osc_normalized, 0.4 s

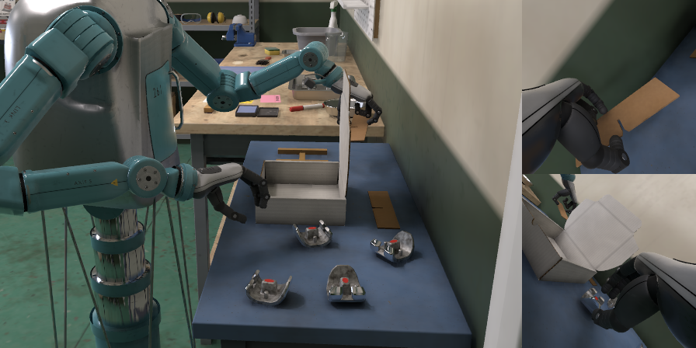R 340 -222 960, 53 23 -81, 69 44 57, 28, tips 15 25 124, 21 68 125, 4 70 125. L 582 294 983, 14 2 -99, -97 19 -13, 26, tips 17 -19 107, 17 -75 108, 6 -45 62. Base. Camera 446 -1226 1400, -8 94 -34, 100 8 -1

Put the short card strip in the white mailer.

[-0.005, 0.301, 0.030, -0.472, -0.297, 0.603, 0.36, -0.009, -0.055, 0.012, 0.000, 0.043, 0.011, 0.000, 0.015, 0.003, -0.555, 0.105, 0.304, 0.071, -0.447, -0.635, 0.78, 0.000, 0.000, 0.000, 0.000, 0.000, 0.000, 0.000, 0.000, 0.000, 0.001, 0.002, 0.000]
